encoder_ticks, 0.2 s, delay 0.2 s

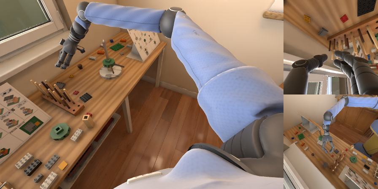R joints 89 21 -88 77 -51 22 -27, 923 168 224, 2 71 -70, -100 0 -3, 18, tips 0 -21 176, 15 20 178, -15 20 178. Torso joints 585. Base. Camera 129 -35 687, 59 -26 -76, -40 -91 0
3066,2285,1043,2920,1469,2296,1736,18,0,-21,176,15,20,178,-15,20,178,585,0,0,2048

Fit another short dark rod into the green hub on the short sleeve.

3074,2132,1073,2727,1380,2368,1939,18,0,-21,176,15,20,178,-15,19,178,584,0,0,2048
